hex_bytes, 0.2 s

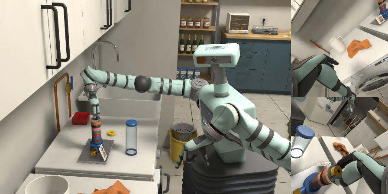R -225 633 1389, 1 100 -1, 26 -2 -96, 21, tips 12 21 105, 20 55 105, 6 54 105. L 164 565 875, 0 100 0, 99 0 16, 61, tips 13 10 103, 13 -89 104, 5 -37 63. Base. Camera 832, 1 36 93, 100 -2 0

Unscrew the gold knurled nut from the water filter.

7FB8077F88207F8935E4E7D473683680F85D81E80784B81F8008008008008008003F8800800800800800800800800800800800800
